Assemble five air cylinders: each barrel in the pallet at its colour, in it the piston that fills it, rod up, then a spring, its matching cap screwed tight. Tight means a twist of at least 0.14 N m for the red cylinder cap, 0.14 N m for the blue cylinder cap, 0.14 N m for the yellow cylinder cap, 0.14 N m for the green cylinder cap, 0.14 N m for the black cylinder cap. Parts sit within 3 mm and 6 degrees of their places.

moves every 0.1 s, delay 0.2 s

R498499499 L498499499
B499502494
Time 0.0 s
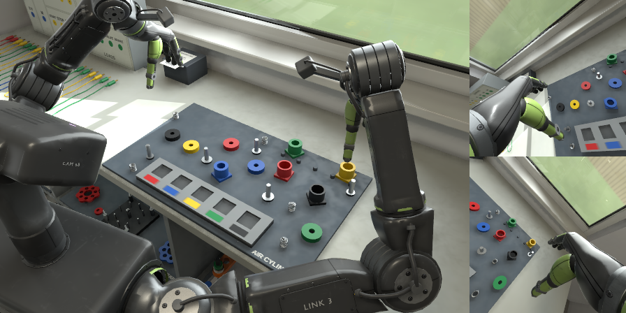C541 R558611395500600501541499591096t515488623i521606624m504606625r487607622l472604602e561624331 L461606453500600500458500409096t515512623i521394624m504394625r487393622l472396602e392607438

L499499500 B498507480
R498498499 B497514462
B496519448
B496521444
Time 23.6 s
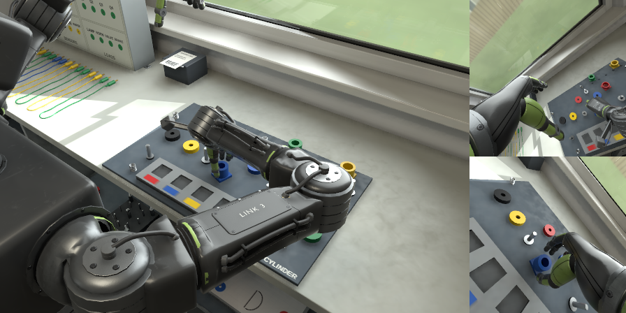C541 R492664437500600500529500596051t515514625i524580626m506580625r490540566l479539560e534609354 L475569446500600500439500421096t515512623i521394624m504394625r487393622l472396602e404570447

R499502499
hold
hold
hold
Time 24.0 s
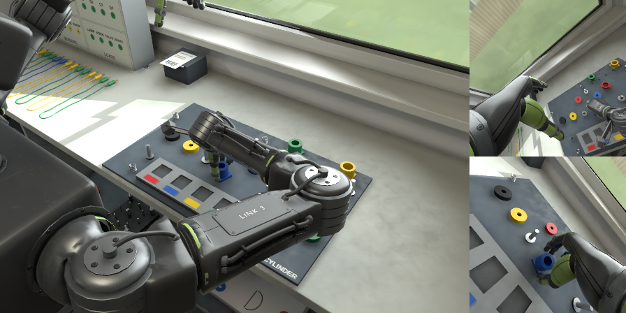C541 R492666436500600500529500596051t515514625i524580626m506580625r490540566l479539560e534610353 L475569446500600500439500421096t515512623i521394624m504394625r487393622l472396602e404570447

Rt500505500i500495500m500495500
hold
Rt500505500i500495500m500495500
Rt500505500i500494500m500495500
Rt500505500i500494500m500495500
Rt500504500i500494500m500495500
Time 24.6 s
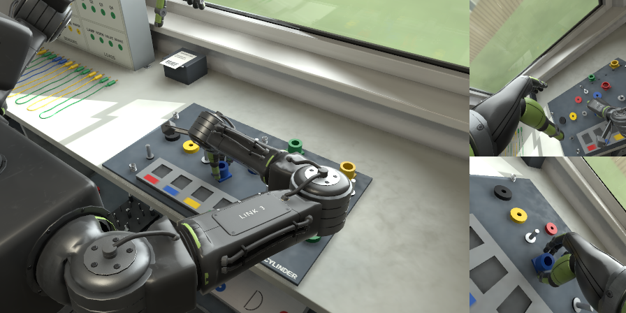C541 R492666436500600500529500596041t515519625i524575626m506575625r490540566l479539560e534610353 L475569446500600500439500421096t515512623i521394624m504394625r487393622l472396602e404570447

Rt500505500i500494500m500495500
Rt500500499i500499500m500495500
Rt500504499i499497499m500499499
Rt501509498i499495498m500498498r500500498l500501498
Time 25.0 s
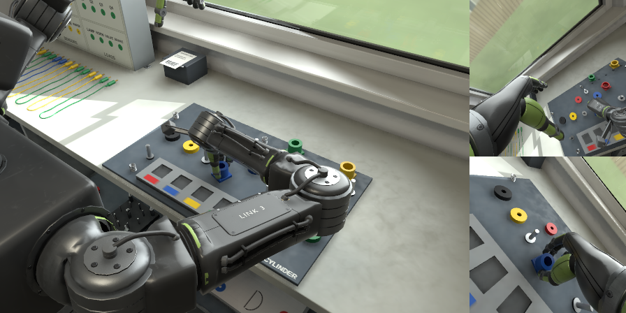C541 R492666436500600500529500596033t515522625i524570626m506569626r490540566l479539560e534610353 L475569446500600500439500421096t515512623i521394624m504394625r487393622l472396602e404570447

Rt501513497i499494498m500497498r500500497l501500497
Rt501510498i500495499m500497499l501500497
Rr500500497l501500497
R500496499r500500497
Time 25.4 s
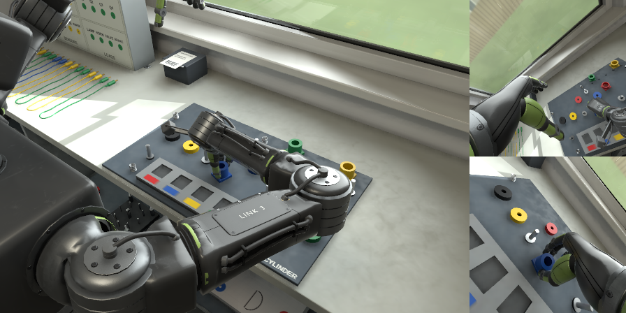C541 R492666436500600500529500596031t515523624i524569625m506569625r490540564l479539557e534610353 L475569446500600500439500421096t515512623i521394624m504394625r487393622l472396602e404570447

R499492499r500500497l500500498
R494486497500497499500r500500497l500500498e501489501
R486481494500494499500
R474482491500491500500r500501497l500501498
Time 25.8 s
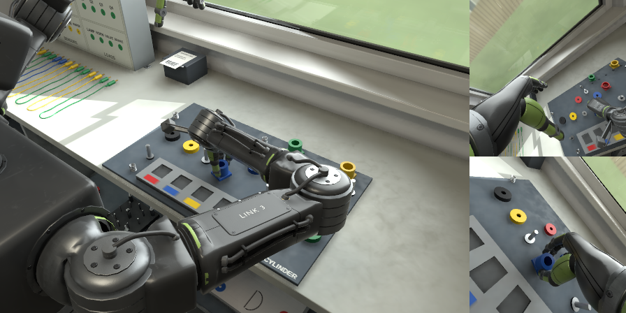C541 R491663436500600500528500596032t515523624i524570626m506569625r490540560l479539555e534608354 L475569446500600500439500421096t515512623i521394624m504394625r487393622l472396602e404570447

R464487487500488501500
R459493485500487500500
R460497485500488500500r499501499l500501499
R467501487500491500500e493499510
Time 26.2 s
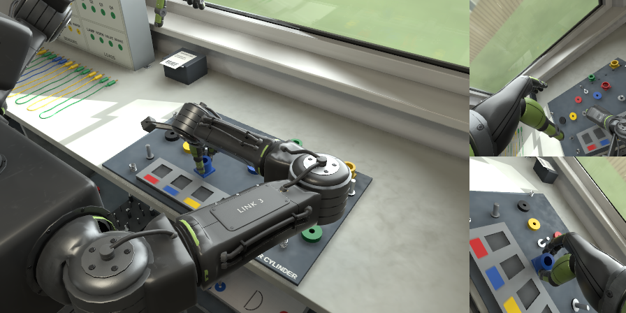C541 R477658431500600500511500599032t515523624i524570626m506569625r490541558l479540553e532605356 L475569446500600500439500421096t515512623i521394624m504394625r487393622l472396602e404570447

R478505491500494500500
R488506495i499494499r500502499l500501499
R495504498500499501500
R499502499
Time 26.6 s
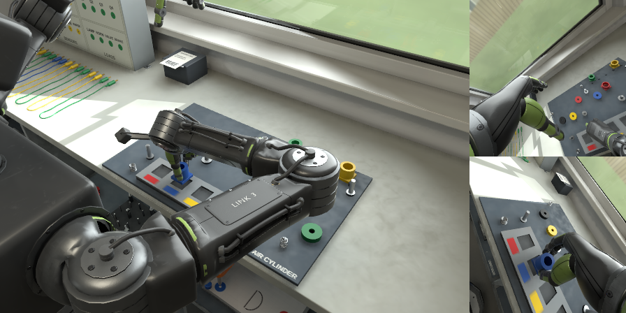C541 R466660428501600500502500600032t515523624i524570626m506569625r490542557l478541552e530606360 L474569446500600500439500421096t515512623i521394624m504394625r487393622l472396602e404570447

hold
R500500499
hold
hold
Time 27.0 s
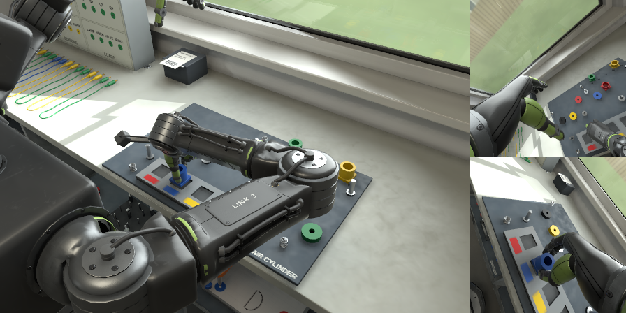C541 R466661428500600500501500600031t515523624i524569626m506569625r490543556l478542551e530607360 L475569446500600500439500421096t515512623i521394624m504394625r487393622l472396602e404570447

hold
R501501499
R501503499500501501500
R501504499
R501503499
R500502499501500500500
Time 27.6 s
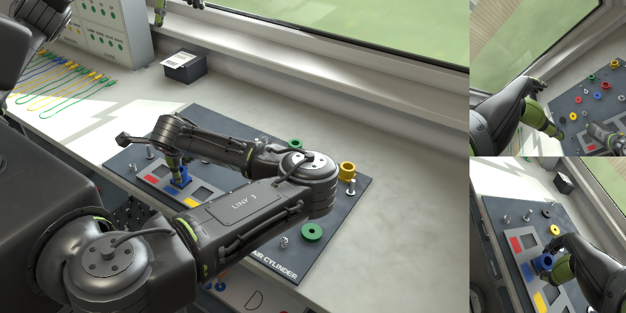C541 R466662428499600500502500600031t515523624i524569626m506569625r490543556l478542551e530608359 L475569446500600500439500421096t515512623i521394624m504394625r487393622l472396602e404570447

R500502499
R499502499
R499502499
R500502499
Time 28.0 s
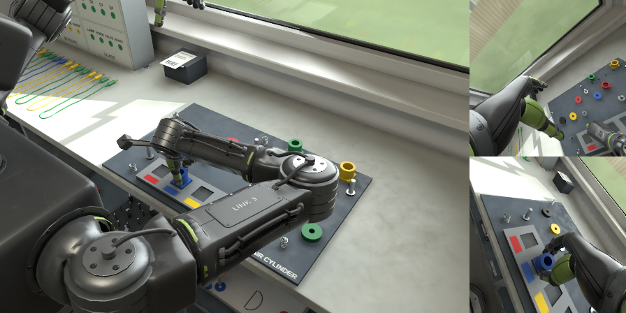C541 R467663428499600501502499600031t515523624i524569626m506569625r490543556l478542551e530609359 L475569446500600500439500421096t515512623i521394624m504394625r487393622l472396602e404570447

R500501499
hold
hold
Rt501504500i499497500m500498500
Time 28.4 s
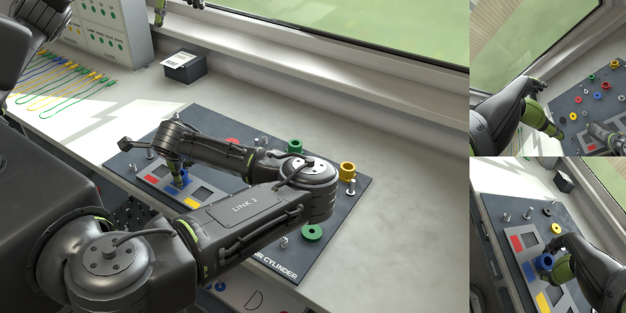C541 R467664428499600501502499600032t515522624i524570626m506569625r490543556l478542551e530610359 L474569446500600500439500421096t515512623i521394624m504394625r487393622l472396602e404570447

R500499499t500499500i500499500m500499500
R500498499t500498500i500502500m500502500
R500497499t500496500i500504500m500505500
R499493499t500491500i500511500m500510500r500499502l500499501
R500489499t500493500r500498504l500500503
R504482499t500496500i500506499r500499503l500499503
R512477501r500497504l501498506
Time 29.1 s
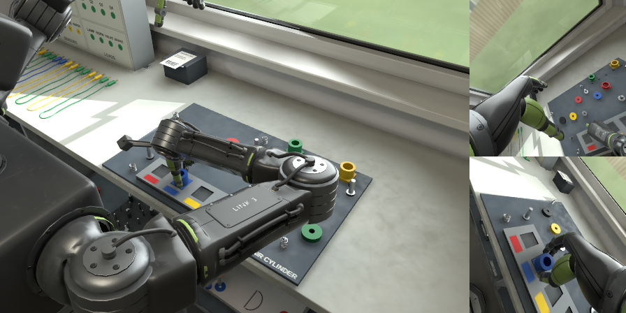C541 R467662428499600501502499600046t515516624i524577626m506576625r490542557l478541552e530608359 L475569446500600500439500421096t515512623i521394624m504394625r487393622l472396602e404570447

R527481503i499499500r500498504
R541488505l500500503
R549493506499500500500r500500502l500500502e516490475
R551496506r500500502
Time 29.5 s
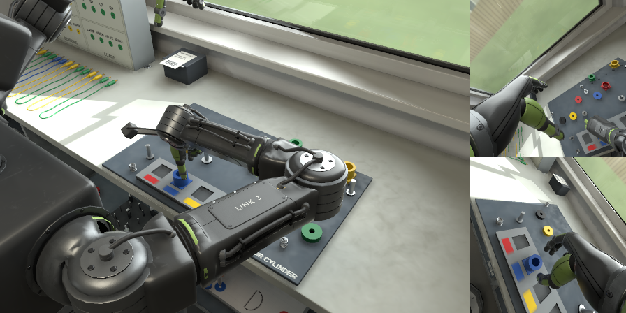C541 R475655429499600501502499600051t515514624i524580625m506580625r490539563l479539558e535604352 L474569446500600500439500421096t515512623i521394624m504394625r487393622l472396602e404570447

R551498506500501499500
R551499506r500501501
R551500506r500501501
R551500506
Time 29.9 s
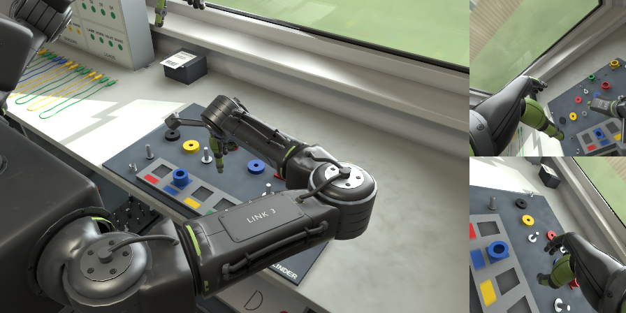C541 R498653432500600500503500600051t515514624i523579626m506580625r490539565l478539559e540602342 L475569446500600500439500421096t515512623i521394624m504394625r487393622l472396602e404570447

R550500506
R548501506
R540503505e501501497
R530505503
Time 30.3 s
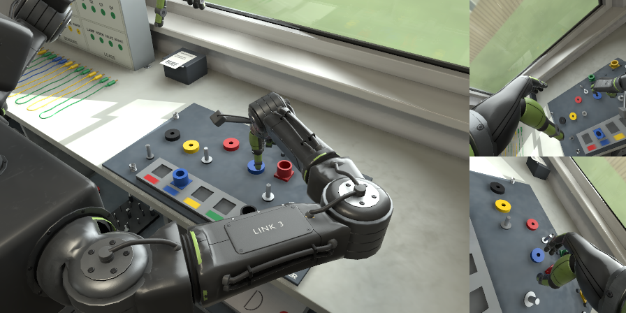C541 R521654435500600500503500600051t515514624i523579626m506580625r490540566l478539559e542603337 L475569446500600500439500421096t515512623i521394624m504394625r487393622l472396602e404570447

R517507502500500499500
R506509500
R501505500
R499502500
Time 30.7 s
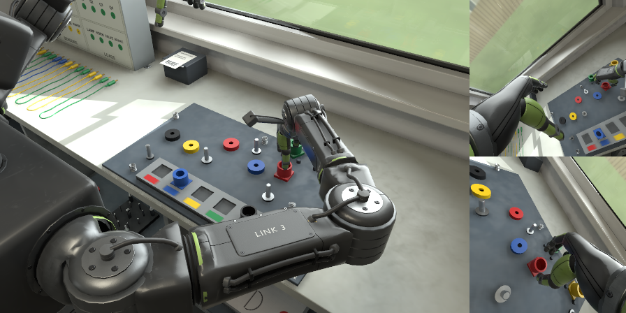C541 R532657436500600500503500600051t515514624i523579626m506580625r490540566l478539559e542604337 L475569446500600500439500421096t515512623i521394624m504394625r487393622l472396602e404570447

hold
hold
hold
hold
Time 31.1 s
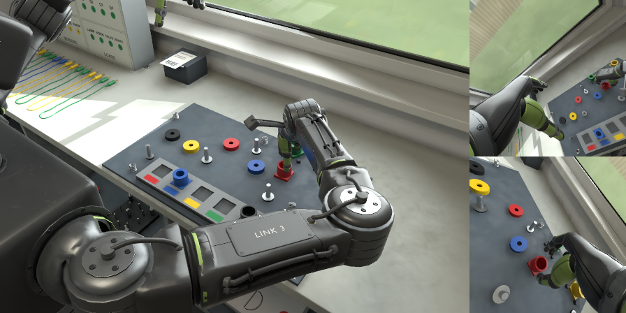C541 R532658436500600500503500600051t515514624i523579626m506580625r490540566l478539559e542605337 L475569446500600500439500421096t515512623i521394624m504394625r487393622l472396602e404570447

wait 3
R498503500
R498509500
R499514499
R499515499
R499510500
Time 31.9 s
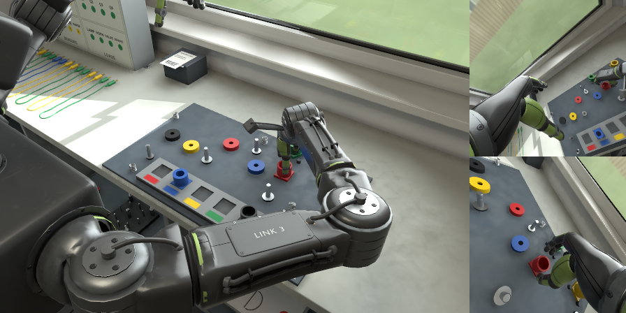C541 R532662436500600500503500600051t515514624i523579626m506580625r490540566l478539559e542607337 L475569446500600500439500421096t515512623i521394624m504394625r487393622l472396602e404570447

R499505499
hold
hold
hold
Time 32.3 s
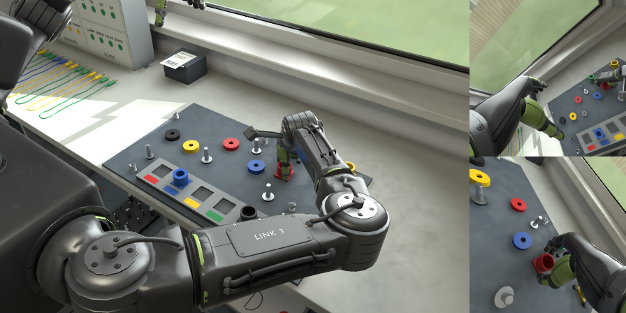C541 R532665436500600500503500600051t515514624i523579626m506580625r490540566l478539559e542608337 L475569446500600500439500421096t515512623i521394624m504394625r487393622l472396602e404570447

Rt500505500i500495500m500495500
hold
R499499500t500505500i500494500m500495500
Rt500504500i500494500m500495500
Rt500504500i500494500m500495500
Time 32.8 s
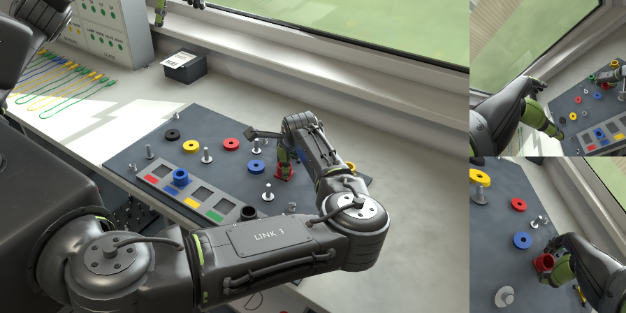C541 R532665436500600500503500600042t515518624i523575626m506575625r490540566l478539559e542608337 L475569446500600500439500421096t515512623i521394624m504394625r487393622l472396602e404570447

Rt500504500i500494500m500495500
Rt500504500i500494500m500495500
Rt500499500i500499500m500498500
Rt500505499i500497499m500499499
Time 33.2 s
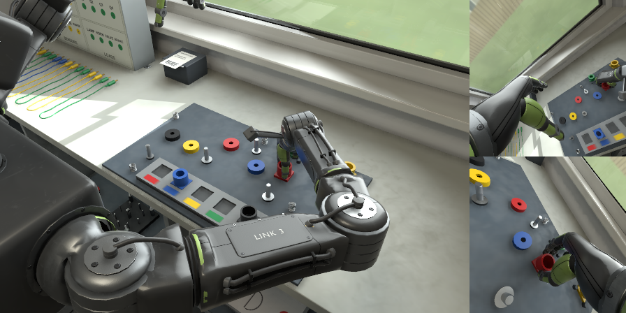C541 R532665436500600500503500600033t515521625i524569626m506570626r490540566l478539559e542608337 L475569446500600500439500421096t515512623i521394624m504394625r487393622l472396602e404570447

Rt501510498i500495498m500497498r500500498l501500498
Rt501514497i499494498m500496498r500500497
Rm500495499l501500497
Ri499493499m500495499r500500497
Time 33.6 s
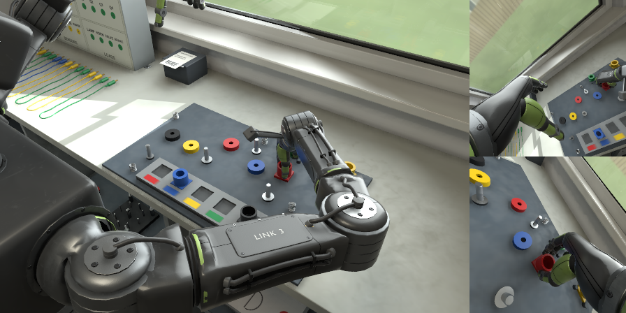C541 R532665436500600500503500600032t515522624i524568625m506569625r490540564l479539558e542608337 L475569446500600500439500421096t515512623i521394624m504394625r487393622l472396602e404570447

R499496499r500500497l501500498
R499491499l500500498
R496484500500501500500i499493498r500500497l500500498
R490476500
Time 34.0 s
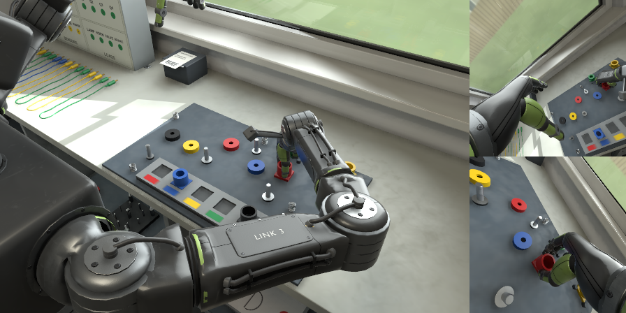C541 R532664436500600500503500600031t515522624i524568626m506569625r490540561l479539555e542608337 L475569446500600500439500421096t515512623i521394624m504394625r487393622l472396602e404570447

R478473500r500501497l500501498e500483504
R465473500500501500500e498484508
R454478500e495490514
R449483501500501500500t502512498r500501499l500501498e493490518
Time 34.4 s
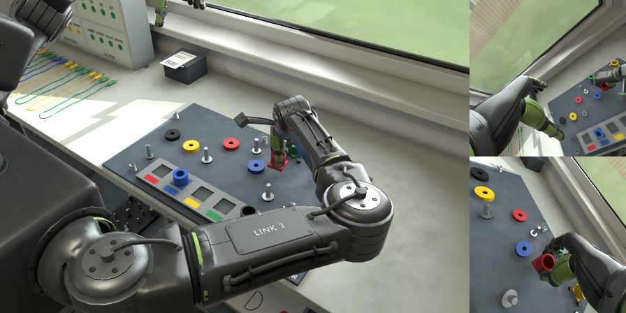C541 R523654436500600500505500600031t515522624i524568626m506569625r490541558l479540553e542602338 L475569446500600500439500421096t515512623i521394624m504394625r487393622l472396602e404570447

R446490501500502500500
R446492501
R446494500500501500500r499501499
R446496500500501500500
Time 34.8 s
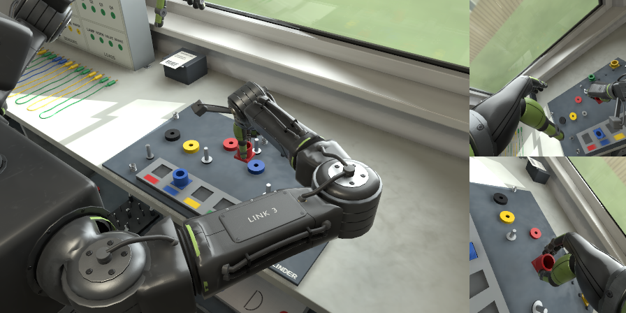C541 R500649437500600500507500600031t515522624i524568626m506569625r490541557l478541551e538599347 L475569446500600500439500421096t515512623i521394624m504394625r487393622l472396602e404570447

R446498500500502500500
R446501500e477497532
R446503500500501500500
R447505500500501500500
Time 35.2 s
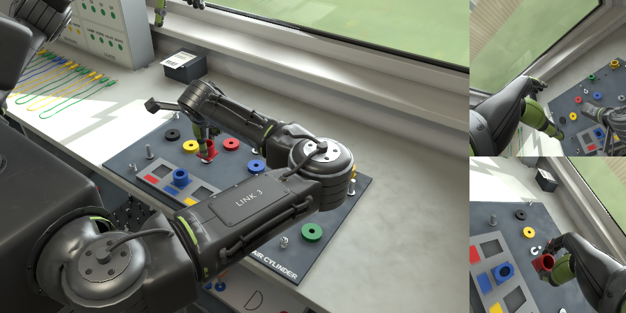C541 R477649438500600500509500600031t515522624i524568626m506569625r490542556l478541551e530598360 L475569446500600500439500421096t515512623i521394624m504394625r487393622l472396602e404570447

R450511500500501500500
R458517500500501500500
R471519499500501500500
R485518498
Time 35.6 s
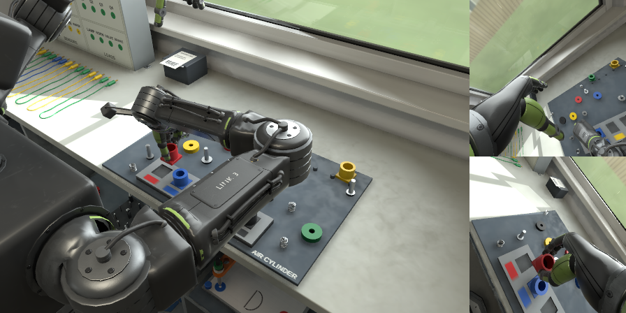C541 R456654438500600500511500599031t515522624i524568626m506569625r490542556l478541551e518601372 L474569446500600500439500421096t515512623i521394624m504394625r487393622l472396602e404570447

R495513498e497506502
R499506499
R500502499
hold
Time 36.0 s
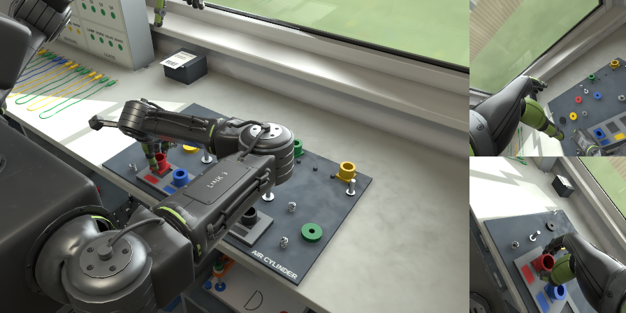C541 R452660438500600500511500599031t515522624i524568626m506569625r490542556l478541551e515604375 L474569446500600500439500421096t515512623i521394624m504394625r487393622l472396602e404570447

R500500499
hold
hold
hold
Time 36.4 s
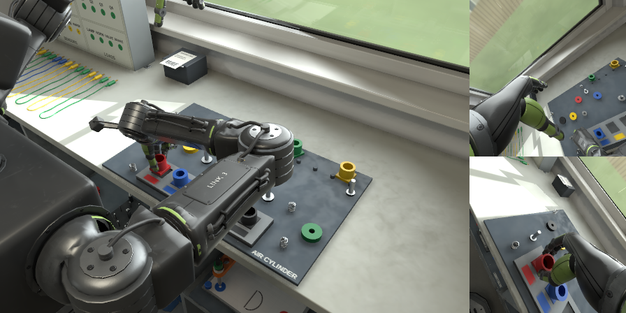C541 R452661438500600500511500599031t515522624i524568626m506569625r490542556l478541551e515605374 L474569446500600500439500421096t515512623i521394624m504394625r487393622l472396602e404570447

hold
R500499498
R501499498
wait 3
R501500499500502500500
R502500499500503499500
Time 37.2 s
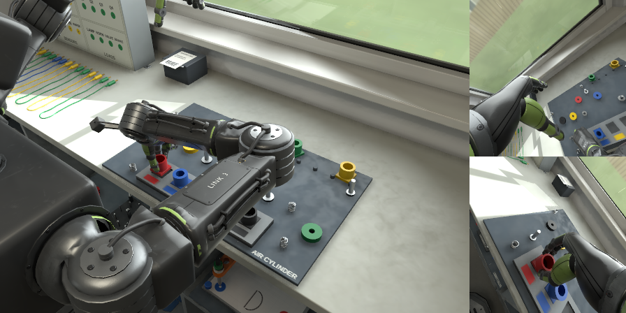C541 R452661438500600500511500599031t515522624i524568626m506569625r490542556l478541551e515605374 L474569446500600500439500421096t515512623i521394624m504394625r487393622l472396602e404570447

R501501499500502499500
R501501499500502499500
R501501499
R500501499
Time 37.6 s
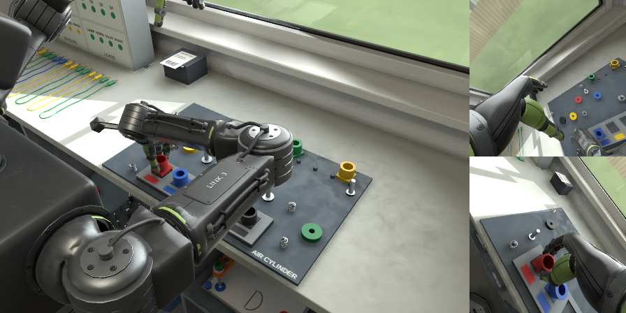C541 R452662438501600499515500599031t515522624i524568626m506569625r490542556l478541551e514605375 L474569446500600500439500421096t515512623i521394624m504394625r487393622l472396602e404570447

R500502498
R500503498
R500503499
R500503499
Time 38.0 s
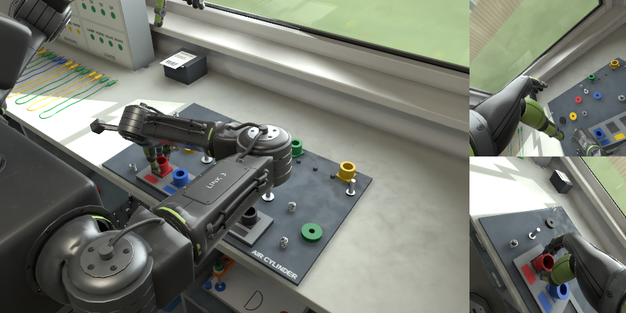C541 R452663438501600499515500599031t515522624i524568626m506569625r490542556l478541551e514606375 L474569446500600500439500421096t515512623i521394624m504394625r487393622l472396602e404570447

hold
R501502498
R501502498
hold
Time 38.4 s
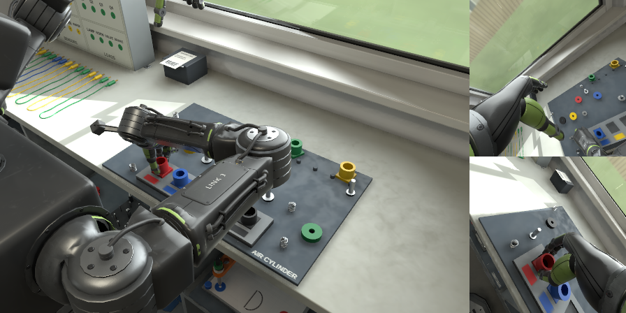C541 R452663438502600499515500599031t516523624i524568626m506569625r490542556l478541551e514606375 L474569446500600500439500421096t515512623i521394624m504394625r487393622l472396602e404570447

hold
R501499498
R501496498
R501494498
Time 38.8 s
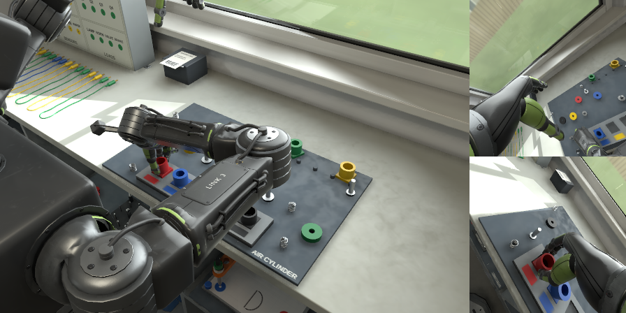C541 R452663438502600499515500599031t516523624i524568626m506569625r490542556l478541551e514606375 L474569446500600500439500421096t515512623i521394624m504394625r487393622l472396602e404570447

R500493499
R500494499
R500496499
hold
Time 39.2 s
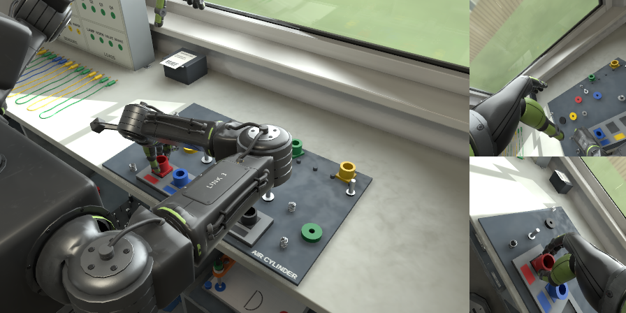C541 R453661438502600499515500599031t516522624i524568625m506569625r490542556l478541551e514605375 L474569446500600500439500421096t515512623i521394624m504394625r487393622l472396602e404570447

hold
hold
R499499498502499501500
R498500498504499502500
R499501498
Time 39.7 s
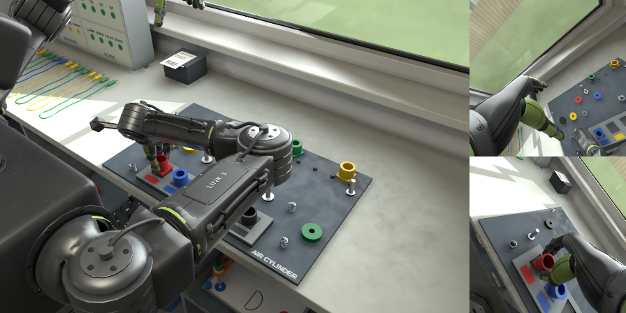C541 R453661438501600500515500599031t516522624i524568625m506569625r490542556l478541551e514605375 L474569446500600500439500421096t515512623i521394624m504394625r487393622l472396602e404570447

R499502498
R499503499
R500503499
R500502498
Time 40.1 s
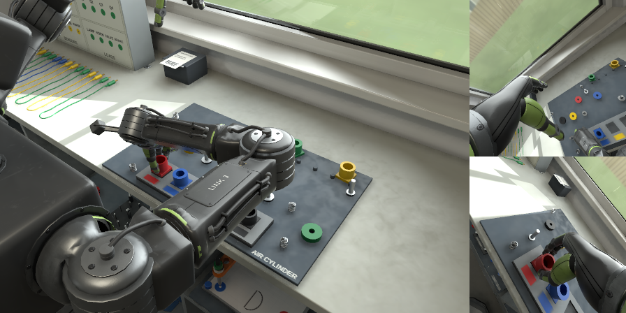C541 R452662438500600503514497599031t516522624i524568625m506569625r490542556l478541551e515607374 L474569446500600500439500421096t515512623i521394624m504394625r487393622l472396602e404570447

R500502498
R500502498t500511497r500501500
hold
R499500499
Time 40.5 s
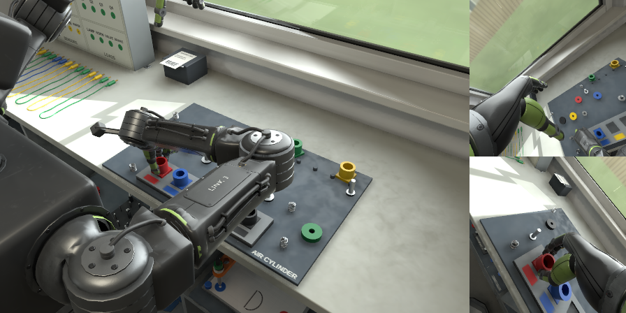C541 R452664438500600503514497599031t516523624i524568625m506569625r490542556l478541551e515608374 L474569446500600500439500421096t515512623i521394624m504394625r487393622l472396602e404570447

hold
hold
hold
R500498498t500506499i499497499m500497499
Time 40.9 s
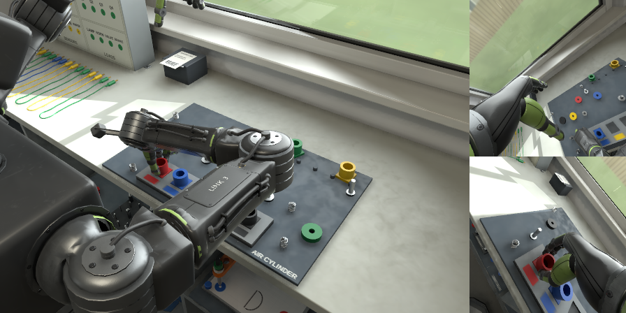C541 R452664438500600503514497599031t515523624i524568625m506569625r490543556l478541551e515608374 L474569446500600500439500421096t515512623i521394624m504394625r487393622l472396602e404570447

Rt500500501i500499500m500499500
R500497499t500498500i500502500m500502500
R500496499t500496500i500504500m500504500e501495500
R500493499t500491500i500512500m500511500r500499502l500499501
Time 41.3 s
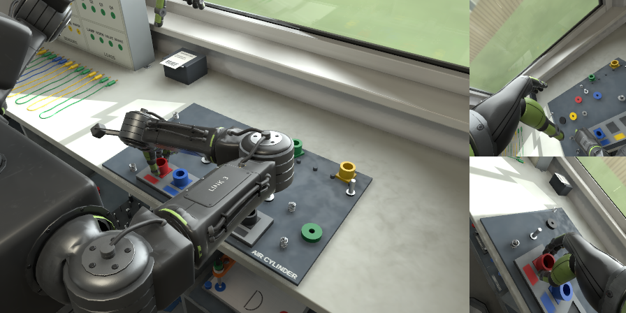C541 R452664438500600503514497599034t515521625i524569626m506570625r490543556l478541551e515608374 L474569446500600500439500421096t515512623i521394624m504394625r487393622l472396602e404570447

R501489499t500492500m500509500r500498504l501498505
R506482500t500496500i500507500r500499503l500499504
R514477502m500501500r500499506l500499503
R528480505500501500500l500500502
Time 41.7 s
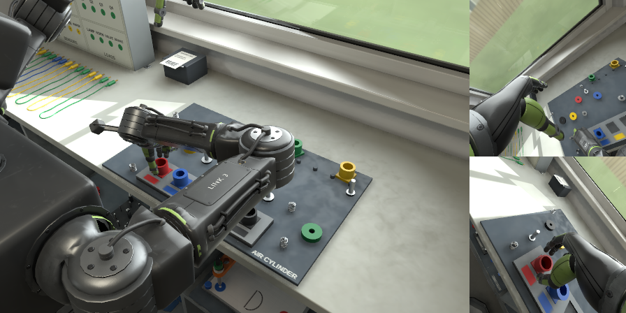C541 R453659438500600503514497599052t515513624i524580626m506580625r490541560l478540554e516604374 L474569446500600500439500421096t515512623i521394624m504394625r487393622l472396602e404570447

R542487508500502500500r500499505
R550493511500502500500r500500502l501500502e523493479
R552497511499502500500r500500502
R551498510499503500500l500500502
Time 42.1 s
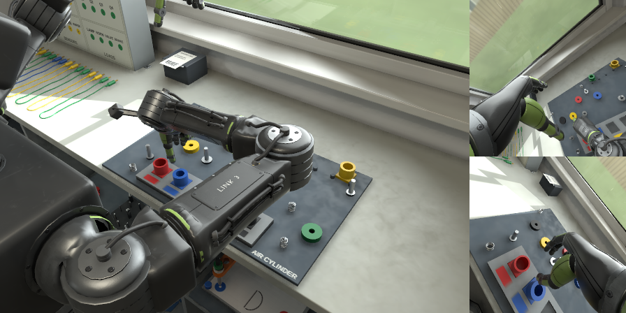C541 R469653442500600503516497599051t515514624i524580626m506580625r490540565l478539557e524601367 L474569446500600500439500421096t515512623i521394624m504394625r487393622l472396602e404570447

R552498511500503500500l500500502
R551500511500503500500
R551500511500503500500
R551499511500503500500e507498491
